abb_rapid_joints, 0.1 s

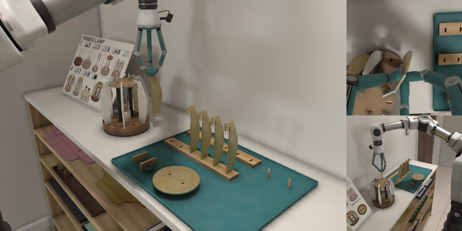R joints 117 8 -111 66 -62 84 -8, 583 79 213, 1 0 -100, -49 -87 0, 0, tips 0 -8 199, 4 3 199, -5 3 199. Torso joints 340. Base. Camera 59 -779 478, 54 75 -39, 81 -58 -1
MoveAbsJ [116.7,7.7,-111.5,66.4,-61.7,84.2,-8.0], vmax, fine, tool0;
g_MoveTo 0.3;
Set_thumb [0.0,-8.3,199.3];
Set_index [4.5,3.5,199.1];
Set_middle [-4.6,3.4,199.1];
Set_torso [340.2];
Set_base [0.0,0.0,0.0];

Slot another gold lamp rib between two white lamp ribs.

MoveAbsJ [116.4,4.6,-112.7,64.4,-60.7,82.6,-3.9], vmax, fine, tool0;
g_MoveTo 5.8;
Set_thumb [0.0,5.6,194.4];
Set_index [-8.3,-7.2,192.9];
Set_middle [9.2,-7.6,192.1];
Set_base [0.0,-0.2,0.0];
